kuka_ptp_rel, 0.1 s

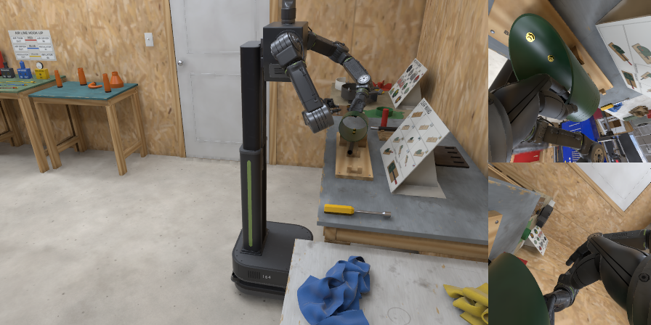R joints 34 29 -109 115 96 45 -146, 296 102 1055, 91 41 -7, -39 90 21, 10, tips 12 23 105, 13 55 105, 5 37 63, -8 34 56, -18 33 50. L joints 63 47 -97 105 123 -39 121, 398 14 1066, -4 -100 1, 28 -1 96, 0, tips 13 -36 104, 17 -45 105, 3 -45 106, -10 -49 101, -22 -56 91. Torso joints 923. Base. Camera 270 -1672 1595, -23 87 -43, 97 24 -3

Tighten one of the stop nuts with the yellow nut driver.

R: GRIP(10.6)
L: PTP_REL {A1 0.08, A2 0.17, A3 -0.17, A4 0.14, A5 0.06, A6 0.19, A7 0.92}
